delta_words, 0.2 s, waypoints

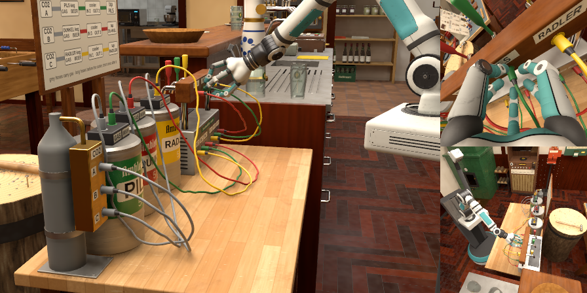R -27 283 1777, -81 56 18, 55 83 -11, 39, tips 0 -27 147, 26 -8 147, 16 22 147, -16 23 146, -26 -9 147. Base. Camera 547, 0 27 96, 100 0 0

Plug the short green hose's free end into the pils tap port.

R right 8 up 5 near 2 open 9t500495500i505498500m503504500r497504500l495499500
